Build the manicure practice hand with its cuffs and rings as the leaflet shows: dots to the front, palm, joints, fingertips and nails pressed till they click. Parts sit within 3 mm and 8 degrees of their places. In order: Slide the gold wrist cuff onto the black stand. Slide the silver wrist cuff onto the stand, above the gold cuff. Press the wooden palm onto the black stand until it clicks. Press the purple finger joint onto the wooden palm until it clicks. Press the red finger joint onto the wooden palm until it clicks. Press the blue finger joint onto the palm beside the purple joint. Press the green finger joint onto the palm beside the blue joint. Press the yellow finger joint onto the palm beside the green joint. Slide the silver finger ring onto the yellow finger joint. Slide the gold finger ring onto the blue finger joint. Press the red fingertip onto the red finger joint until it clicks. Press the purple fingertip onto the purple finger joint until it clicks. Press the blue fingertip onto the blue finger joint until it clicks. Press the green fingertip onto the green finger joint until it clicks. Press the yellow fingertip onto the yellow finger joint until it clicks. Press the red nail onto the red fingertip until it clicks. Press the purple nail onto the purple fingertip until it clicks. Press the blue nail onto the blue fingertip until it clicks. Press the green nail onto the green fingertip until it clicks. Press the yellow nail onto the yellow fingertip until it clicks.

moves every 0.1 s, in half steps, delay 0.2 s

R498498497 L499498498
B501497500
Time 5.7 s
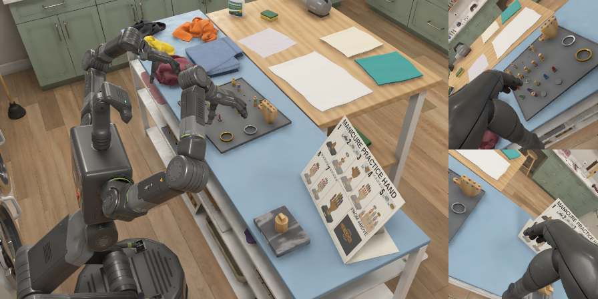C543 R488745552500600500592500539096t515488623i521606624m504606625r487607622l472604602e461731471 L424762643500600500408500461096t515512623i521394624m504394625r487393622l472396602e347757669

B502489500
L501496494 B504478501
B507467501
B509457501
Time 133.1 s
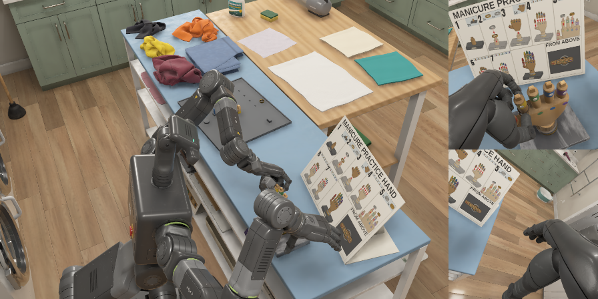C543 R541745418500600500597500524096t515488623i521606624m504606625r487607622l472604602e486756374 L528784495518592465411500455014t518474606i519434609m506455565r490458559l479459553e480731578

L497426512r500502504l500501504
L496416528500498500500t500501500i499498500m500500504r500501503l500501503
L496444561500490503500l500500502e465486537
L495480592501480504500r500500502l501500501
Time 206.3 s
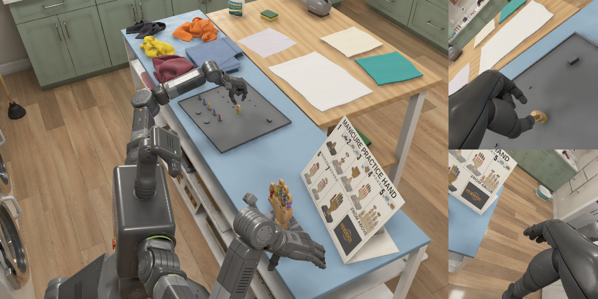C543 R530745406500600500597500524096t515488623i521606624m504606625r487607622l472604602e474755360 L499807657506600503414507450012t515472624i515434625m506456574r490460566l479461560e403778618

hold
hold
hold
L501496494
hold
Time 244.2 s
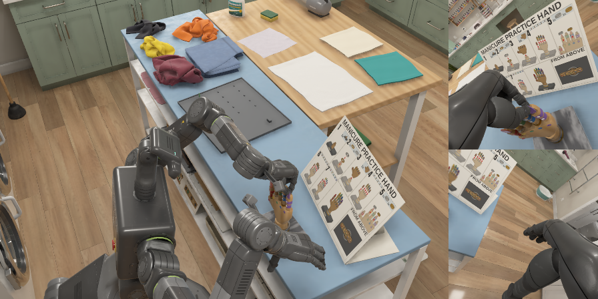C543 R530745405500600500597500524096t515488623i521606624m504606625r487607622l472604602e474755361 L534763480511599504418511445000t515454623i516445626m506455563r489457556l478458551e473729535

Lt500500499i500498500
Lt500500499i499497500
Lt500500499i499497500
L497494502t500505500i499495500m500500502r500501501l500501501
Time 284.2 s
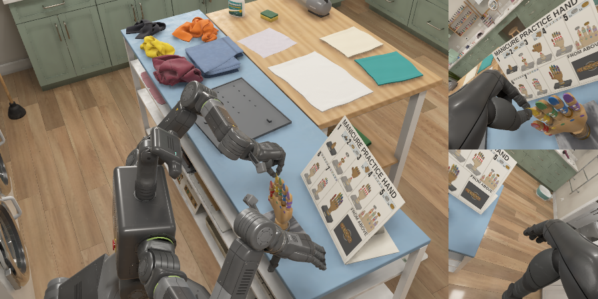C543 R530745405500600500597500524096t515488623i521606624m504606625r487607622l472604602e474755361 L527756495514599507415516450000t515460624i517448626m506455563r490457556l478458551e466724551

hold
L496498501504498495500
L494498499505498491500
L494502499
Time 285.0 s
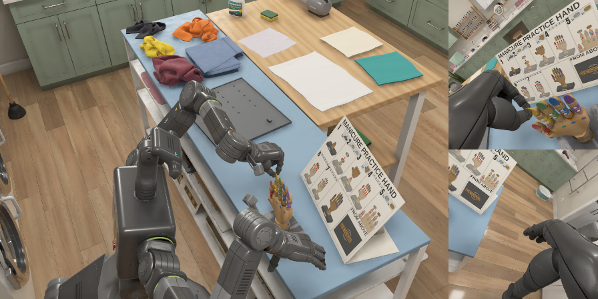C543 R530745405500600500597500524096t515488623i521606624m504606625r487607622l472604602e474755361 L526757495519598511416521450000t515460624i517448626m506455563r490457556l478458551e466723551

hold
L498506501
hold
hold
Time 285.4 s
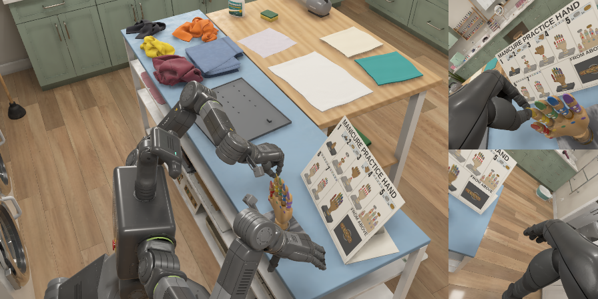C543 R530745405500600500597500524096t515488623i521606624m504606625r487607622l472604602e474755361 L526758495519598511416521450000t515460624i517448626m506455563r490457556l478458551e466723551

L497504502
Lt502486494i503516493m500500501l501501501
L497510502t504474487i506528485r500501501
L498514501t505463478i506539474
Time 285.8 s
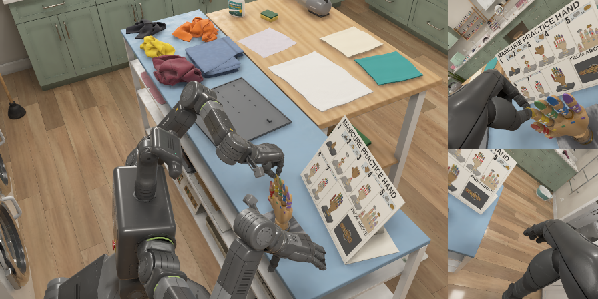C543 R530745405500600500597500524096t515488623i521606624m504606625r487607622l472604602e474755361 L526758495519598511416521450000t515460624i517448626m506455563r490457556l478458551e466723551

L498514501i505538474
L496514501t507464479i508538474r500499499e500498497
L497516502m500500499l500500499
L500518503
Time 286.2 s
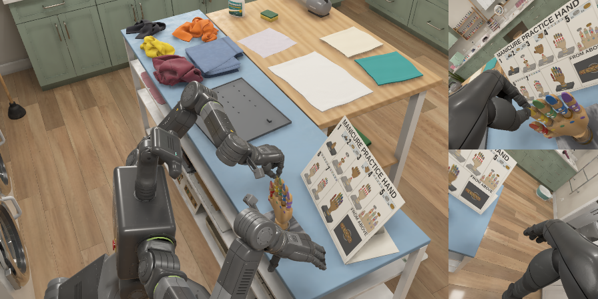C543 R530745405500600500597500524096t515488623i521606624m504606625r487607622l472604602e474755361 L526759495519598510416522450000t514458623i517448625m506455564r490458557l479459552e466724551

hold
hold
L498510501
L498504501t506473486i506530483
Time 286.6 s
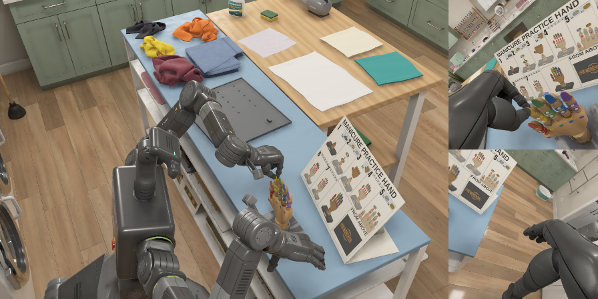C543 R530745405500600500597500524096t515488623i521606624m504606625r487607622l472604602e474755360 L526760495520598510416522450000t514457623i517448625m506455563r490457556l478459551e466723551

L497500502t502490497i502511496
L497498502t500501500i500499500
Li500499500
Lt500501499i499499499
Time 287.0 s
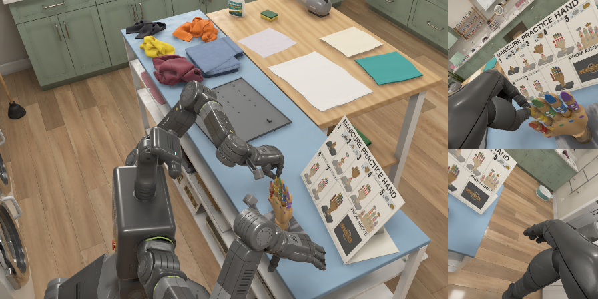C543 R530745405500600500597500524096t515488623i521606624m504606625r487607622l472604602e474755361 L526759494519598510416521450000t514459623i517447626m506455563r490457556l478459551e466723551

Lt500502499i499499499
L497494502t500506500i499494499m500500502r500501501l500501501
L497476502t501508501i499493500r500500503l501502503
L495454504m500501507r500500504l500501505
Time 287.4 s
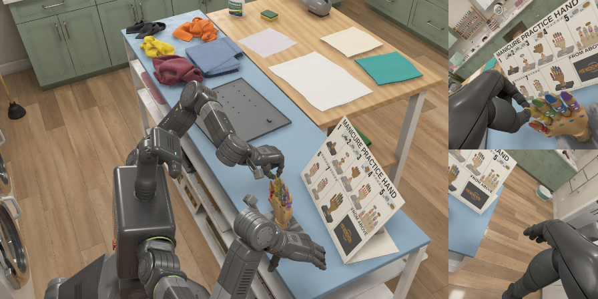C543 R530745405500600500597500524096t515488623i521606624m504606625r487607622l472604602e474755361 L526760495518598511416521450000t513461623i516445625m506455563r490457556l478459551e466723551

L490434513t501508501i499493500m500501504r500501503l500501503
L483426531t501512501i500489500m500501507r500503504
L470438559t501512500i500489500r500502505l500500502e463482541
L457458581t500508500m500501504r500501505l501500502e457488566
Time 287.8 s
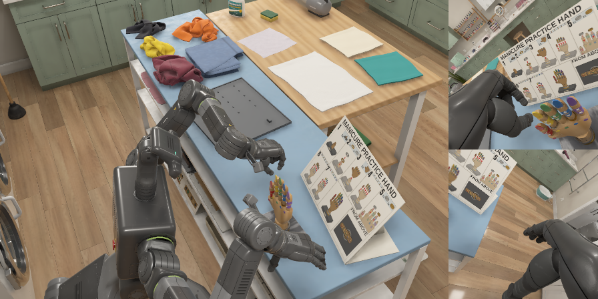C543 R530745405500600500597500524096t515488623i521606624m504606625r487607622l472604602e474755360 L525749496518598511416521450010t514471624i515436625m507456569r490458560l478461555e462720551

L452474595m500500502r500500502e457496581
L451482593r500500501l500500502e457504581
L453486589l500500502e457510576
L455488583e460514569
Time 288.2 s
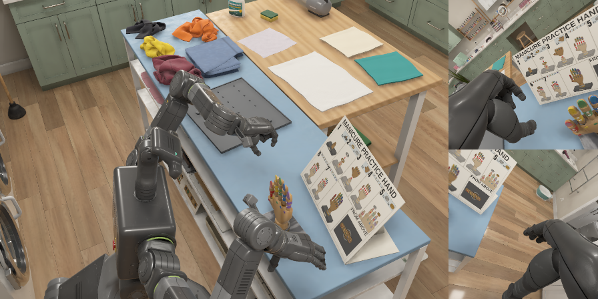C543 R530744406500600500597500524096t515488623i521606624m504606625r487607622l472604602e474755361 L517741513519598510416521450024t515481624i515426625m507457574r490460565l479461557e453719568

L466488567e466512554
L475490547l500500501
L486496524
hold
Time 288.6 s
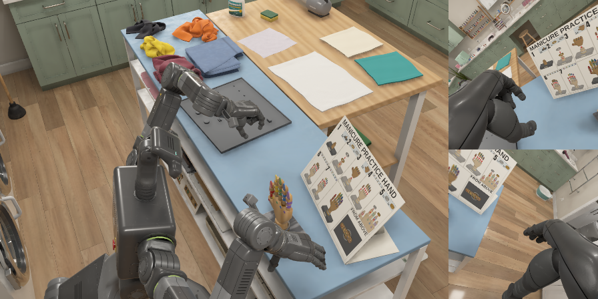C543 R530745406500600500597500524096t515488623i521606624m504606625r487607622l472604602e474755360 L509739528519598510416521450025t515481624i515426625m507457574r490460566l479461559e445722580

hold
hold
L506496485t500497500i500502500
L518498464498500501500t500492500i500508500
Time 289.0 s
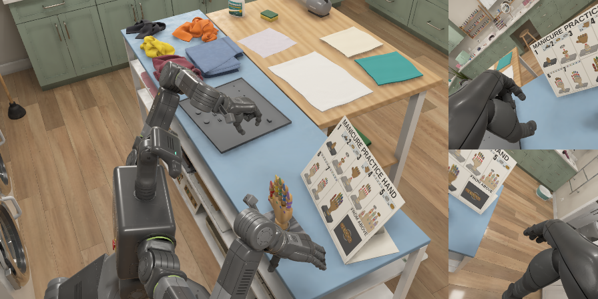C543 R530745405500600500597500524096t515488623i521606624m504606625r487607622l472604602e474755360 L508739530518598511416521450025t515481624i515426625m507457574r490460566l478461560e445722580

L532510437498504504500t500488500i500511500
L541522423496508508500t500489500i500510500
L546530416495510509500t501491498i501509498m500500499r500500499l501500499e550500437
L546536416495510509500t500501500i500501500m499500500r499500500l501500500e547502433
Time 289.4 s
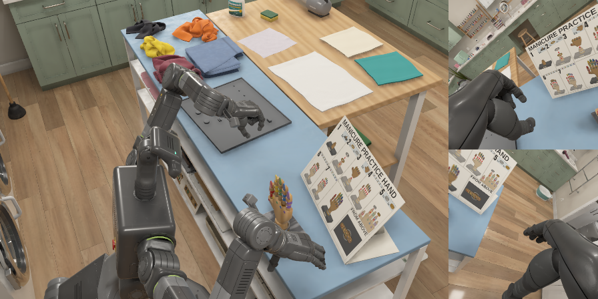C543 R530745405500600500597500524096t515488623i521606624m504606625r487607622l472604602e474755360 L513740520516598509414519452011t515472624i515435625m507457574r490460566l478461560e453721571

L543538419495510509500t500499500i500502500
L539538422495508506500t502485495i503516494m500500498r500500499l500500499
L530536441495506504500t500500501i500500501m500500501r500500501l500501500
L519530463498502501500t500497499i500502499m500500501r500499500l500500499
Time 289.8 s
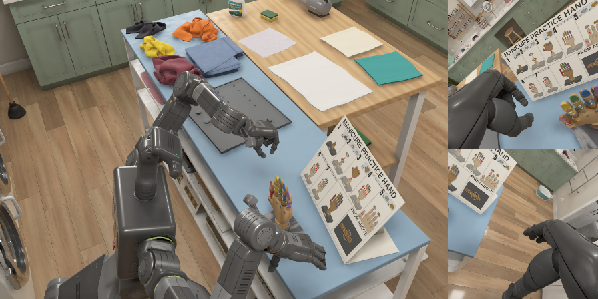C543 R530745405500600500597500524096t515488623i521606624m504606625r487607622l472604602e474755361 L522747505510599505411511457005t515468624i516439625m506457574r490460566l479461559e460722561

L506518485t500495499i500504499m500500497r500500497l501500497
Lt500504501i499495501m500500501r500500501l500500501
L496498501m500500501
Lm500500502r500500502l500500502
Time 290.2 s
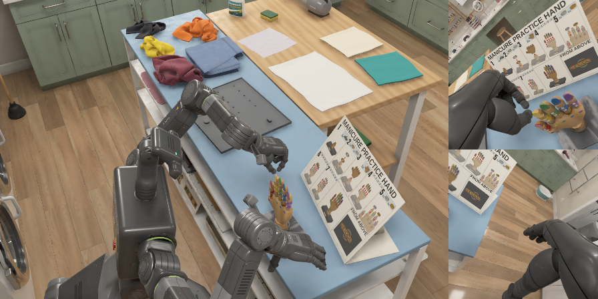C543 R530745405500600500597500524096t515488623i521606624m504606625r487607622l472604602e474755361 L527754495508600504409509458000t516460622i517447623m506457572r490460564l479461557e466724553

L498500501
L497510502
L495520504
L495522504
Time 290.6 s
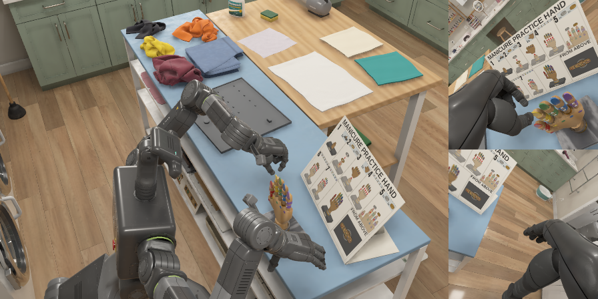C543 R530745405500600500597500524096t515488623i521606624m504606625r487607622l472604602e474755361 L527754495508600504409509458004t515467624i516440625m506456574r490460566l479461560e466725554

L497518502
hold
hold
L497498502
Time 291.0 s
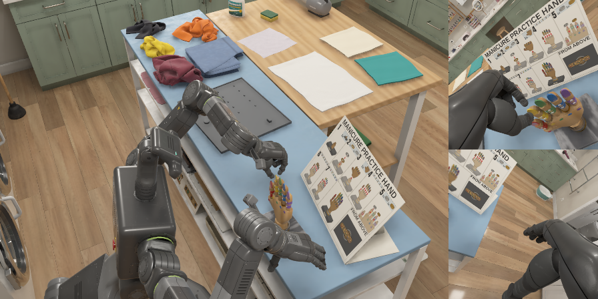C543 R530745405500600500597500524096t515488623i521606624m504606625r487607622l472604602e474755361 L526759495508600504409509459004t515467624i516440625m506456574r490460566l479461560e467726555

Lt499495500i500503500
hold
Lt500495500i501504500
Lt500496500i500504500
Lt500496500i500504500
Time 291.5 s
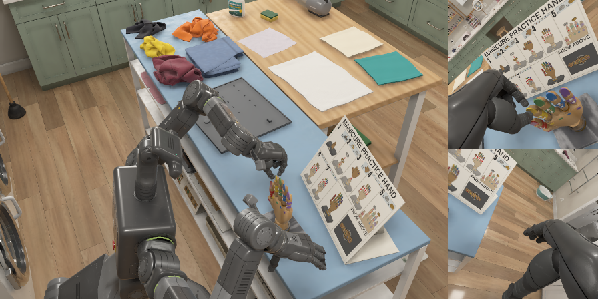C543 R530745405500600500597500524096t515488623i521606624m504606625r487607622l472604602e474755361 L526759495508600504409509458000t515463624i516442625m506457574r490460566l479461560e467726555

Lt500496500i500504500
L498498501499494498500t500501500
L498498501499486498500t501493497i501507497m500500499r500500499l500500499
L497498500500480500500t502485494i503513494m500500497r500500497l501500497
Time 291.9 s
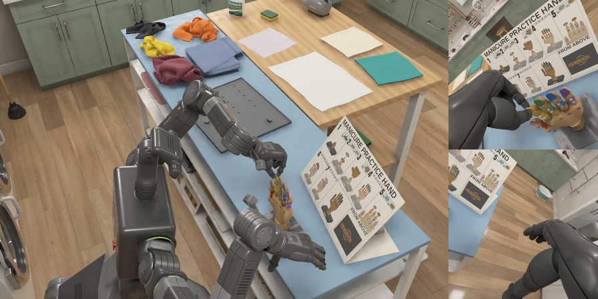C543 R530745405500600500597500524096t515488623i521606624m504606625r487607622l472604602e474755361 L526759495508600504410509458000t515460625i516445626m506457574r490460566l479461560e467726555

L497498500500476500500t502479492i503518492e498490468
L497496500500480500500i503517492m500500497r500500497l501499497
Lt502482493i501518492m500500497r500500497
L497498502m500500497r500500497l500500498
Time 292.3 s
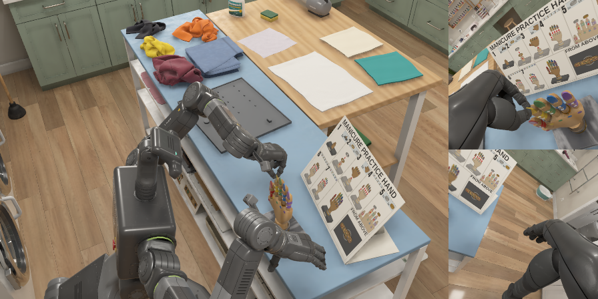C543 R530745405500600500597500524096t515488623i521606624m504606625r487607622l472604602e474755361 L527759495508600504416509447000t515459624i519447625m506456572r490460564l479461557e467725551

Lt504482492m500500497r500500497l500500498
hold
Lm500500497r500499497l500499498
L497498502500498500500t506472486i506527485m500500497
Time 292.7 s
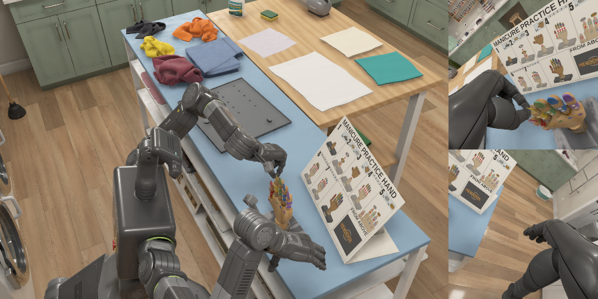C543 R530745405500600500597500524096t515488623i521606624m504606625r487607622l472604602e474755361 L526759495507600505418509443000t514458624i516447625m506456567r490460560l479460554e467724550

L497498502500494500500t508464479i508535478l500499498
L498496501500492500500t508463478i508535477m500499498r500499499
L498496501500490500500l500499499
L496496501500492500500i508535477r499499499
